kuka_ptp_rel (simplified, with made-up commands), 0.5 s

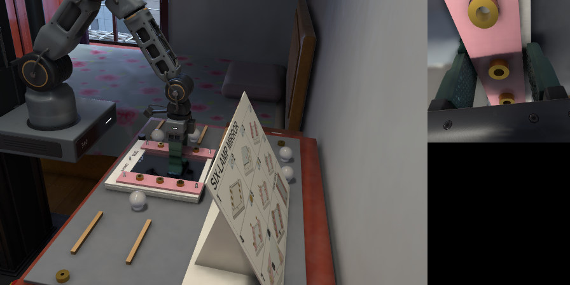R joints 0 30 117 0 33 0, 460 2 44, -1 0 -100, 0 100 0, 56. Torso joints 440. Base. Camera 716 -966 599, -13 87 -47, 98 18 6

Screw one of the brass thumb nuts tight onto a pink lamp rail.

PTP_REL {A1 -0.49, A2 5.08, A3 -14.16, A4 -0.04, A5 9.11, A6 0.54}
GRIP(37.0)
